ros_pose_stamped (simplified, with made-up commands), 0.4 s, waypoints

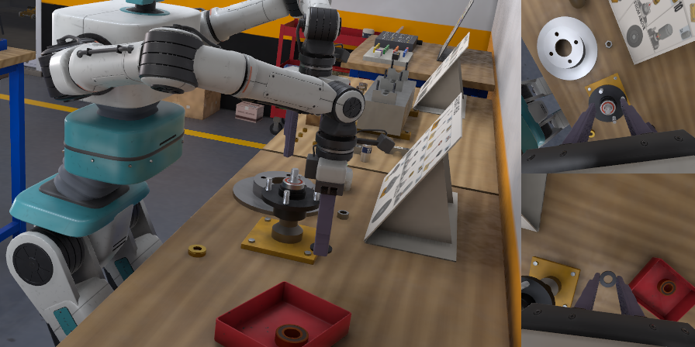R 534 -192 92, 1 0 -100, 18 -98 0, 39. L 441 -15 188, 0 0 -100, 97 -23 0, 58. Base. Camera 733 -1310 625, -26 90 -35, 94 31 10
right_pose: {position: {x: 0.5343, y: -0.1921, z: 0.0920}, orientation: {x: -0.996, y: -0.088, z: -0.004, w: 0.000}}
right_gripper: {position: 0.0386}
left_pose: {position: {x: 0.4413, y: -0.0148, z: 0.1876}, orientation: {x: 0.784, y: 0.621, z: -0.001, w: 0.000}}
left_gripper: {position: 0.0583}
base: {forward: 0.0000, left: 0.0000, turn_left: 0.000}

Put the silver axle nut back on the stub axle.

right_pose: {position: {x: 0.4767, y: -0.1051, z: 0.1775}, orientation: {x: -0.996, y: -0.088, z: -0.002, w: -0.001}}
right_gripper: {position: 0.0248}
left_pose: {position: {x: 0.4896, y: 0.1033, z: 0.1229}, orientation: {x: 0.784, y: 0.621, z: -0.002, w: -0.002}}
left_gripper: {position: 0.0420}
base: {forward: 0.0002, left: 0.0001, turn_left: 0.000}
